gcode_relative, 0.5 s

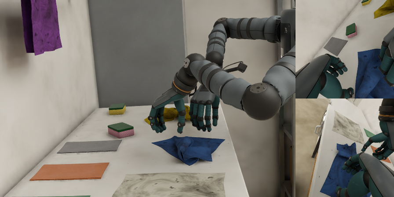R 343 -28 60, -4 2 -100, 42 91 0, 45, tips 15 17 124, 21 77 125, 4 77 125, -13 78 122, -28 80 110. L 464 67 83, -1 -6 -100, -88 48 -2, 44, tips 15 -18 124, 21 -77 125, 4 -77 125, -13 -77 122, -27 -78 110. Camera 379 1201 401, 13 -97 -19, -99 -11 -8

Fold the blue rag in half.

T1 G91 G1 X-9.1 Y3.9 Z-2.5 A0.4 B0.3 C0.0 S45.6
T2 G91 G1 X24.7 Y-74.0 Z-15.5 A0.1 B0.2 C-20.7 S45.6
